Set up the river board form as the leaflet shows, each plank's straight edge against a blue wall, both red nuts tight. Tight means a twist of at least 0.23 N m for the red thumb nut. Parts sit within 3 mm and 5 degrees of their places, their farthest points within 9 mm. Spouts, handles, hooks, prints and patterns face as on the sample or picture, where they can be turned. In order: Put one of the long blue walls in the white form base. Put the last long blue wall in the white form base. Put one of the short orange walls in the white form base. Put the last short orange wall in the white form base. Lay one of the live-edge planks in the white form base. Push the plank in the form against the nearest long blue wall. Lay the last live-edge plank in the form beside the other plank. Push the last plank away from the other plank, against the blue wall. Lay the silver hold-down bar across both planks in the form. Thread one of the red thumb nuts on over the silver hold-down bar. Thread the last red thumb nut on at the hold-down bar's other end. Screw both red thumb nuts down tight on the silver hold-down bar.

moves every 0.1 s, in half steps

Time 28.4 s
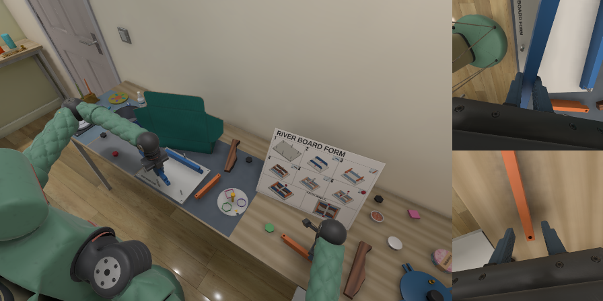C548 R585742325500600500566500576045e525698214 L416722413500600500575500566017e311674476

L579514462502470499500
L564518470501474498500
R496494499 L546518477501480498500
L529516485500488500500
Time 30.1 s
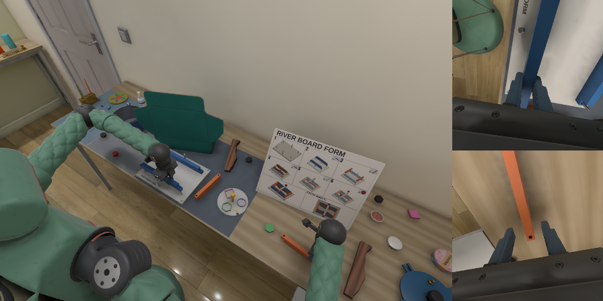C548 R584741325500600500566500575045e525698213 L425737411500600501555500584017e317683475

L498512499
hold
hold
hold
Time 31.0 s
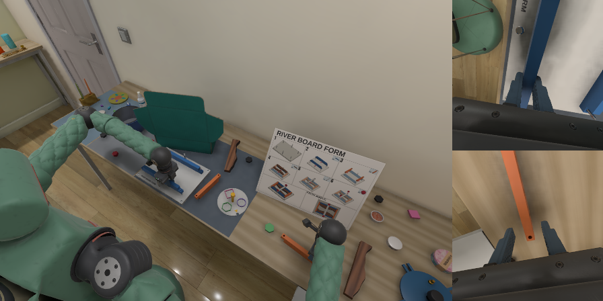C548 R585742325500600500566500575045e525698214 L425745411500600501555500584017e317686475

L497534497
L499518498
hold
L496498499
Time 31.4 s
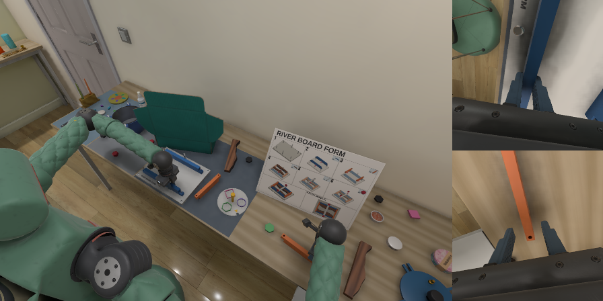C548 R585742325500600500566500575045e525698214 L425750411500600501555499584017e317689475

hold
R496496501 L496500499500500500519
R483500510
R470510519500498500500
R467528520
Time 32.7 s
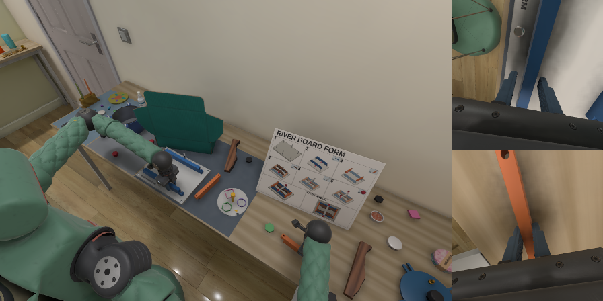C548 R578754329500600499565500576017e525697214 L425750411500600501555500584036e317689475

hold
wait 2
R498480499 L498482499
R496460501 L496464501
R488438505502496501500e509496511 L488444505500498500500
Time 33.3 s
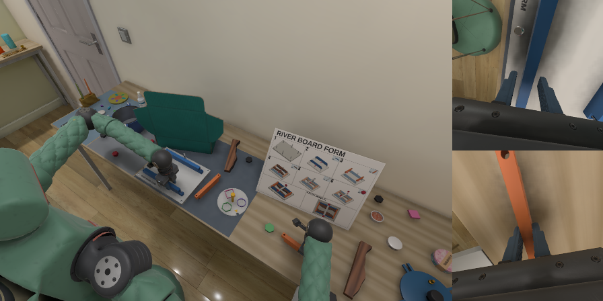C548 R578750329500600499565500576017e525696214 L425746411500600501555500584036e316687475

R478422513500492500500e513496514 L480432511501492498500
R457418529500484500500e520490524 L462428525501484498500
R436424544500476500500e526484532 L443430540500478500500
R425432554500472500500e531478538 L427446552498472499500
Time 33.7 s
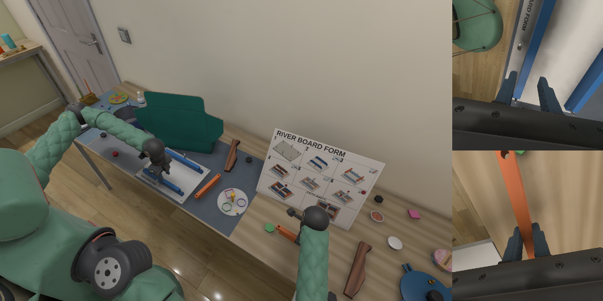C548 R572736334500600500558500582017e528696217 L419734415500600501548499588036e306679476

R417444558500470500500e534472543 L421462559500468500500
R417458560500468500500e535474547 L419478559499466502500
R413470561499466502500e536472549 L416484562500464500500
R410484562499466502500e537464552 L416488562500466500500
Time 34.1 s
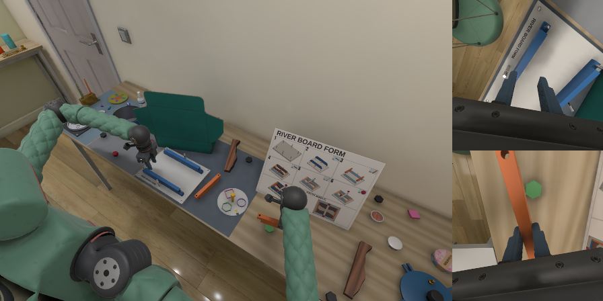C548 R552725349501600500534500594017e534691225 L400726430501600500521500598036e281676474

R408492564499466502500e539460561 L414488561500466500500
R410496564500466500500e540460567 L417490560500466500500
R408496568502466501500 L416490562500466500500
R407498566502464501500 L424490556500468500500
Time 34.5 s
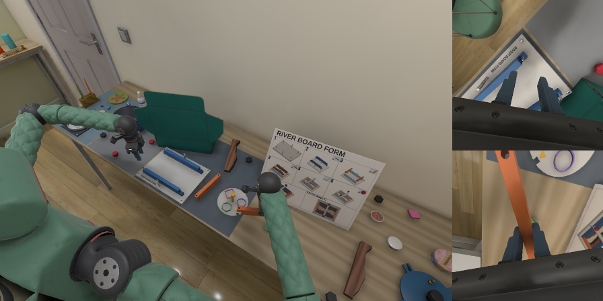C548 R532724363501600500509500600017e542682238 L382724444501600500496500600036e258675467

R408498564499464502500 L435492546502474501500
R407498566499466502500 L451494534501480502500
R409496566502466501500 L466494524500486500500
R411498565502466501500 L482496512500494500500
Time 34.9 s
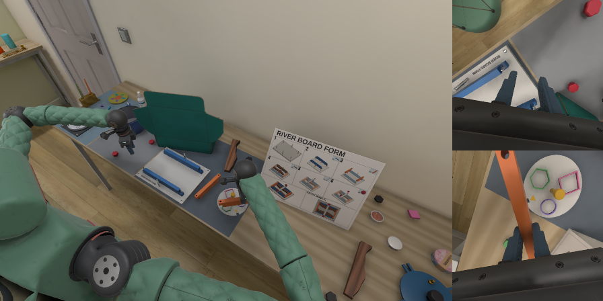C548 R514724376501600499485501599017e550671258 L372723452500600500480500598036e245675461

R410496564499466502500e526442617
R408496564499464502500e519438626
R410494564502466501500e510442629
R408496564502466501500e505450630 Le505496505
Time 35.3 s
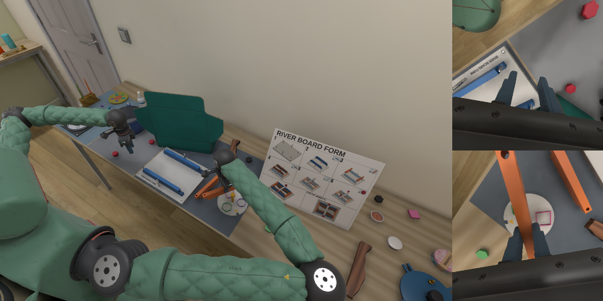C548 R492724393500600499456501590017e554659283 L371723453500600500479500598036e245675461

R410496564500466500500e497450636
R407496566500464500500e490452642
R407496566502466501500e482462638
R410498564502466501500e478470633 L498496499
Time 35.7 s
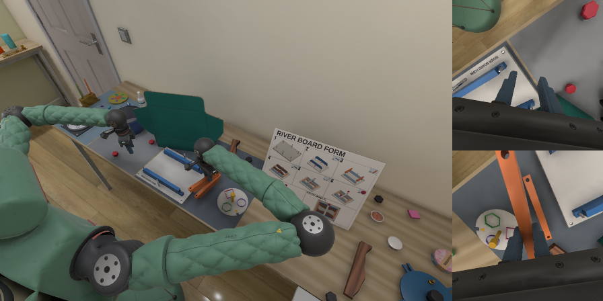C548 R472724407501600499434501575017e552649312 L371723453500600500479500598036e245674461

R413502561500466500500e472476631
R423516553499470502500e469488618
R436530544501476502500e473502596
R457532529502484501500e478508573
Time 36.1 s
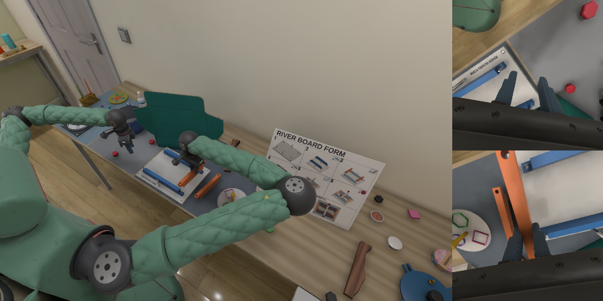C548 R455729420500600499419500558017e546645336 L370723453500600500479500598036e245674461

R472526517502490501500
R488512507
hold
R501496498500500500500
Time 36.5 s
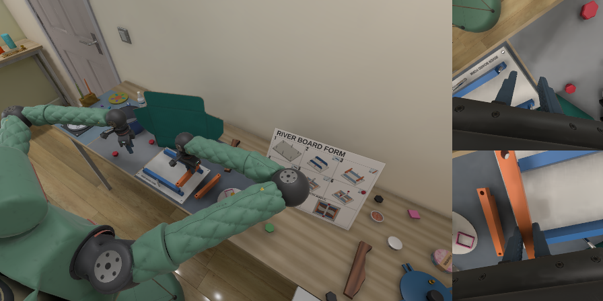C548 R452733422500600500416500555017e544646342 L370723453500600500479500598036e245674461

hold
hold
hold
R502498499
L501496496
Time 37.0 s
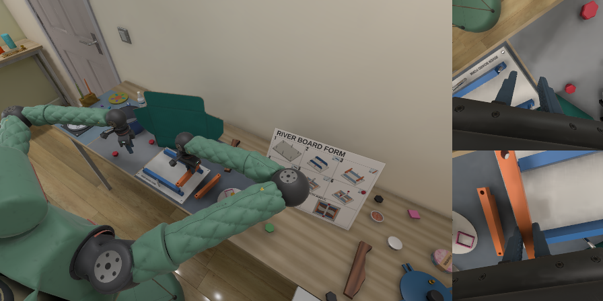C548 R452733423500600500416500555017e544646342 L370723453500600500479500598036e245674461

hold
hold
hold
R501514498
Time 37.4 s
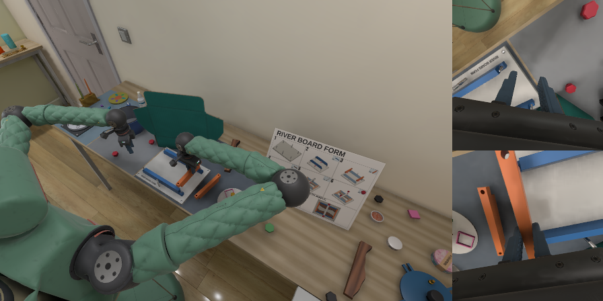C548 R452733423500600500416500555017e544646342 L371723453500600500479500598036e245674461

R500532500
R502542501
R502542501
R501532498
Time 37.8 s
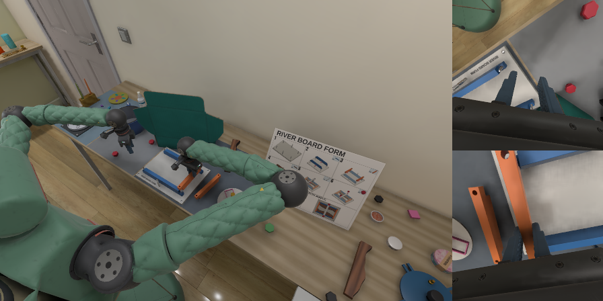C548 R453741423500600500416500555017e544651344 L371723453500600500479500598036e245674461

R501520496
R499516496e497506512
R499514496
R501508498
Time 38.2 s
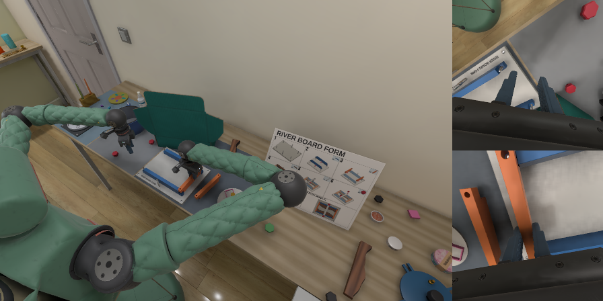C548 R452746423500600500416500555017e544652345 L370723453500600500479500598036e245674461

hold
R501498496 L501498498
hold
R501500496
R501510496
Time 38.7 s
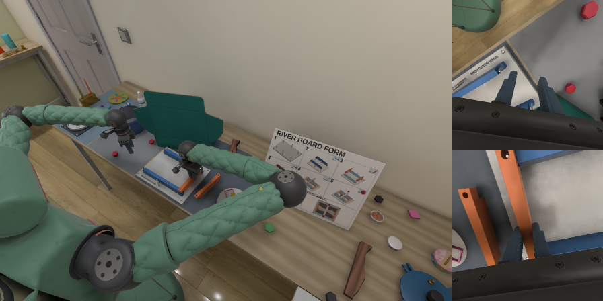C548 R452747423500600500416500555017e544653345 L370723453500600500479500598036e245674461

R501520498
R501514498
R501504496
hold
hold
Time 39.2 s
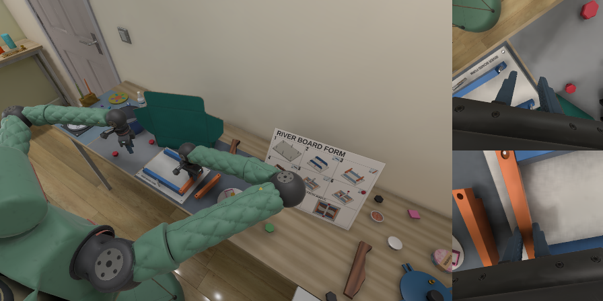C548 R453750423500600500416500555017e544654345 L370723453500600500479500598036e245674461

R501500496500500500519
hold
hold
hold
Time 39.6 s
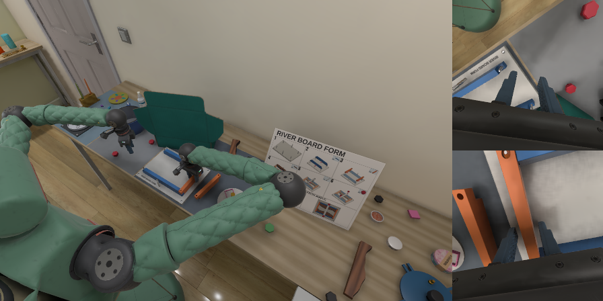C548 R453750423500600500416500555036e544655345 L371723453500600500479500598036e245674461

R499488498 L507496496500498500509
R499470498 L521498491500496500500
R506450493 L542498485500492500500
R518432488e506474472 L562500480500490500500
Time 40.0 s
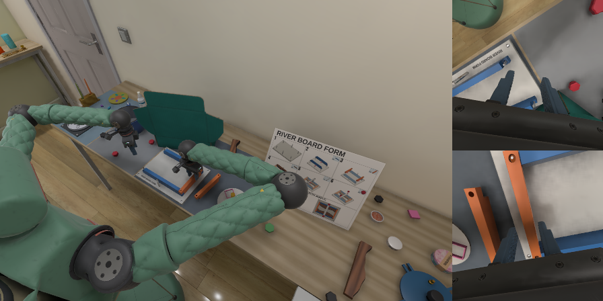C548 R453744422500600500416500555036e545653343 L375723451500600500476500597045e251674464

R538424475500500500540e513472447 L580500474500488500500
R559428460500502500540e523482417 L591500471500484500500
R575442448500502500540e525500401 L598498467502484501500
R584458442500502500524e527512389 L602498468502484499500
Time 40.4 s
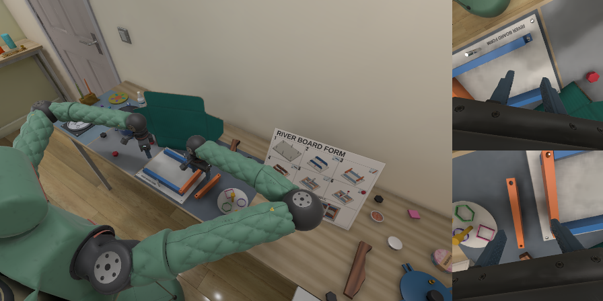C548 R468728413500600500417500556076e549648324 L398724445500600501464499593045e272674472

R591474440 L602500468501482498500
R589482442 L597502471500482500500
R589486440 L597502471500484500500e615502513
R589490442498502499500 L595500472501484498500e608498507
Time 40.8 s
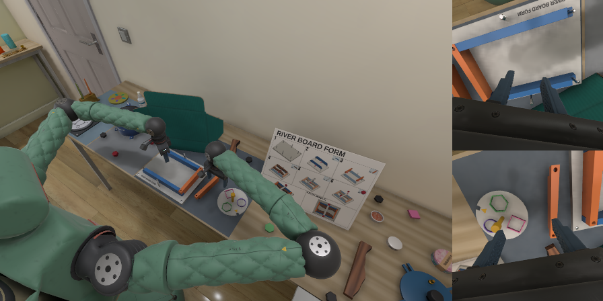C548 R488725400499600500417499556079e554655296 L420725439499600501452499588045e297674476

R591490440 L598500469501484498500
R589490440501502498500e495540399 L596500469501484498500
R589490440501502498500e490534402 L598502469501482498500
R587492439 L595504470501484498500
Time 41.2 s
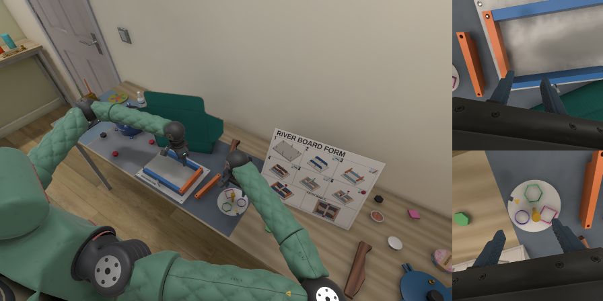C548 R509724387500600500418499557079e552664271 L443726432500600501441499581045e322674475

R589492440498502499500 L593512472501484498500
R591492440 L593522472501484498500
R591494442501502498500 L592532474501484498500
R591494440 L590536473500484500500
